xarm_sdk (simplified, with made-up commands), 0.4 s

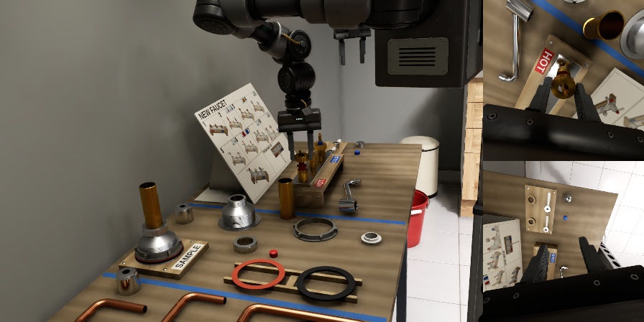R 400 -330 317, 0 0 -100, -82 -57 0, 50. L 371 88 133, 0 0 -100, 86 51 0, 37. Base. Camera -238 1139 553, 58 -75 -33, -81 -58 -10
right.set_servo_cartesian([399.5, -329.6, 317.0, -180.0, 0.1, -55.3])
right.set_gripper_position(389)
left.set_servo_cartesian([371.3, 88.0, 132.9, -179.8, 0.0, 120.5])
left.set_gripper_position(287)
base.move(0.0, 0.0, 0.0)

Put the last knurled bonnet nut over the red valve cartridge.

right.set_servo_cartesian([399.5, -329.5, 317.0, -180.0, 0.1, -55.2])
left.set_servo_cartesian([371.9, 87.9, 101.5, -179.9, 0.1, 120.4])
left.set_gripper_position(2)
